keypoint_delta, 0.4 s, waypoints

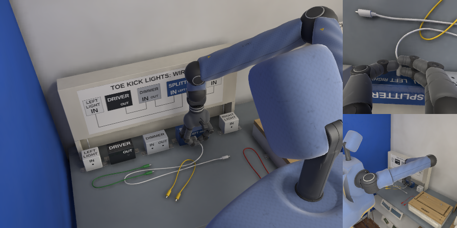R 56 998 1037, 0 100 0, -95 0 -32, 0, tips 0 -13 160, 15 4 160, -15 11 160. Base. Camera 1030, -4 63 78, 100 6 0

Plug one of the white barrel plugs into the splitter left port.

R499500501526501508476500491t500489499i500519500m500512499 B500500500
